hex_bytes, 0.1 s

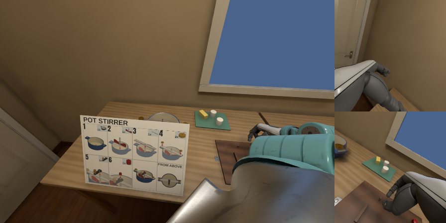R 391 453 321, -25 97 2, 11 1 99, 2, tips 16 33 122, 17 58 122, 6 44 73. L -431 31 179, 56 45 70, 77 3 -64, 96, tips 15 12 123, 21 -106 124, 4 -106 125. Base. Head -40 40. Camera 554, 0 64 76, 100 0 0

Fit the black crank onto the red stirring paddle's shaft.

7217407FE80A82C7DFF39800800800800800800800800800800800800800800800000800800800800800800800800800800800800800800
